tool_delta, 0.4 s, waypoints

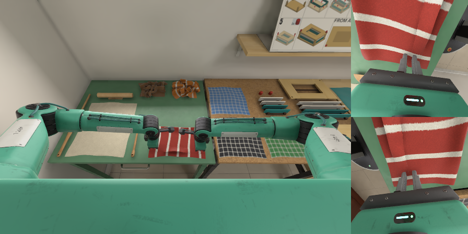R 120 705 289, 1 100 0, 1 0 100, 17. L -109 705 300, 0 100 -1, 0 -1 -100, 14. Base. Head 0 55. Camera 1506, 0 82 57, 100 0 0

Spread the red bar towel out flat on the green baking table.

R501500504 L500500504500500500501 B500500500
